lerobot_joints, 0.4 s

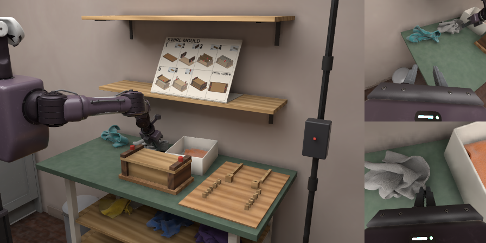R joints 85 27 -106 61 -48 -15 -50, 721 -213 910, 51 -6 -86, -12 -99 0, 5. L joints 116 93 -123 121 -36 2 -97, 515 293 1047, 61 -43 -66, -56 -83 2, 41. Torso joints 776. Base. Camera -702 -1145 1588, 84 46 -30, 48 -88 0
{"right_j1.pos": 85.2, "right_j2.pos": 27.3, "right_j3.pos": -106.3, "right_j4.pos": 60.9, "right_j5.pos": -48.3, "right_j6.pos": -15.5, "right_j7.pos": -50.4, "right_grip.pos": 4, "left_j1.pos": 115.8, "left_j2.pos": 93.5, "left_j3.pos": -122.9, "left_j4.pos": 120.7, "left_j5.pos": -36.3, "left_j6.pos": 2.1, "left_j7.pos": -97.2, "left_grip.pos": 37, "t1.pos": 776.3, "forward.pos": 0.0, "left.pos": 0.0, "turn_left.pos": 0.0}

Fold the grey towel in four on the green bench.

{"right_j1.pos": 91.0, "right_j2.pos": 36.3, "right_j3.pos": -104.6, "right_j4.pos": 80.4, "right_j5.pos": -51.0, "right_j6.pos": -21.1, "right_j7.pos": -48.7, "right_grip.pos": 0, "left_j1.pos": 113.1, "left_j2.pos": 94.7, "left_j3.pos": -124.1, "left_j4.pos": 115.8, "left_j5.pos": -30.2, "left_j6.pos": 16.8, "left_j7.pos": -107.7, "left_grip.pos": 37, "t1.pos": 776.4, "forward.pos": -0.1, "left.pos": 0.1, "turn_left.pos": 0.0}
